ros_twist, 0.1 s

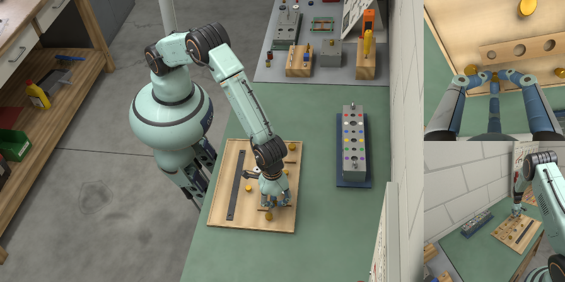R 419 -390 41, -1 0 -100, 61 79 0, 12, tips 0 -13 146, 13 8 146, -12 7 146. Base. Camera 614 -1221 1270, -27 63 -72, 96 23 -16

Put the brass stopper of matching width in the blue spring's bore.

twist: {linear: {x: 0.046, y: 0.062, z: 0.183}, angular: {x: 0.00, y: 0.00, z: 0.04}}
gripper: {position: 0.000}
thumb: {thumb_x: 0.000, thumb_y: 0.000, thumb_z: 0.000}
index: {index_x: 0.000, index_y: 0.000, index_z: 0.000}
middle: {middle_x: 0.000, middle_y: 0.000, middle_z: 0.000}
cmd_vel: {linear: {x: 0.000, y: 0.000}, angular: {z: 0.00}}
